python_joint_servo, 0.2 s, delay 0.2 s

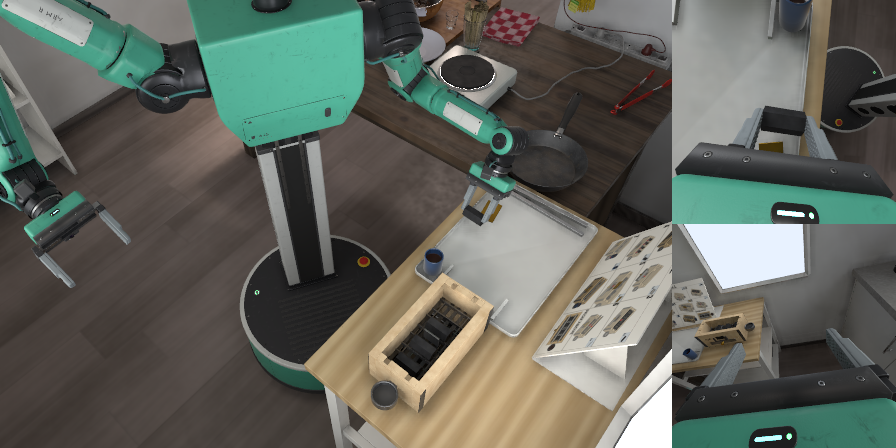R joints -1 143 -57 135 74 51 -162, 391 -436 428, 78 49 -40, 53 -85 -1, 110. L joints -34 17 34 122 58 -92 102, 266 416 69, 22 -41 -89, -89 -46 0, 55. Torso joints 803. Base. Camera 1096 -146 1242, -61 13 -78, 29 96 -6
right.servo_j([-0.025, 2.495, -0.995, 2.364, 1.297, 0.890, -2.834])
right.gripper.move(0.110)
left.servo_j([-0.594, 0.300, 0.594, 2.121, 1.021, -1.608, 1.784])
left.gripper.move(0.055)
torso.move(0.803)
base.move(0.000, 0.000, 0.000)

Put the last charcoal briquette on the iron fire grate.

left.servo_j([-0.423, 0.339, 0.475, 2.201, 0.965, -1.715, 2.016])
left.gripper.move(0.045)
